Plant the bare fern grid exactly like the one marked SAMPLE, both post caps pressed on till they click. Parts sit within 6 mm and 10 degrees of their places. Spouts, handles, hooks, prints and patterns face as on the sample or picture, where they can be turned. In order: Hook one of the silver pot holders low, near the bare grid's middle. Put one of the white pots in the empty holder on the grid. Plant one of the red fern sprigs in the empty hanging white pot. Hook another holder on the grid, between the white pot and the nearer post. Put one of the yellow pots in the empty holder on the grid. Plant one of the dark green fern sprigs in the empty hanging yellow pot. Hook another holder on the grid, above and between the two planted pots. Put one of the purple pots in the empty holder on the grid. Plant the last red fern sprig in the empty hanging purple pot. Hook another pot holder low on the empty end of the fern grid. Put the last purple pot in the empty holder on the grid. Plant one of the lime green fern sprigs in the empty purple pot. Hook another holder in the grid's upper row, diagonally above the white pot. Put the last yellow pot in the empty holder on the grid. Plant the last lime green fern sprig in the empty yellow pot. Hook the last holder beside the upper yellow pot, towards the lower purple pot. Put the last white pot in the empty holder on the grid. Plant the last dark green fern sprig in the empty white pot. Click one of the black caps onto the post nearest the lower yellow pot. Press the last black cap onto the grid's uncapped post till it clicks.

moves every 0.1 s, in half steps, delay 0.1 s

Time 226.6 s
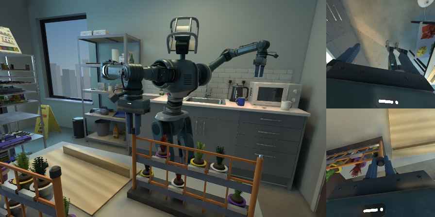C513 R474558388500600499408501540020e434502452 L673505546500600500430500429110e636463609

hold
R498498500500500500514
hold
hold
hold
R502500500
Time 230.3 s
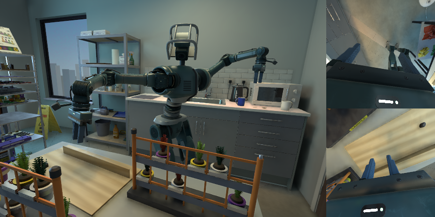C513 R412576405487599491422495563034e420512485 L673517546500600500430500429110e636473610

Re500506500 L500504500
hold
hold
R500500500
hold
R487504505500502502500
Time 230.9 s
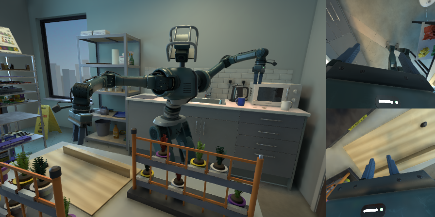C513 R412577405487599491422495563034e420515485 L673518546500600500430500429110e636476609

R467512509498504502500
R442522516496506503500
R421528523495510503500
R408532528493512506500
R402536531493512506500
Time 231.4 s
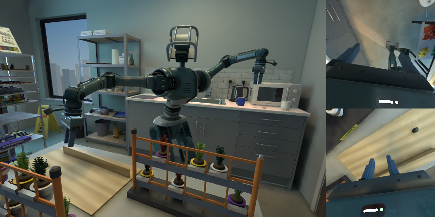C513 R395583410483598488427495568034e420517489 L673518546500600500430500429110e636476609

R399538536493512506500
R400536538491512506500
R402538541489512506500
R405540545489512506500
R415544542489512506500
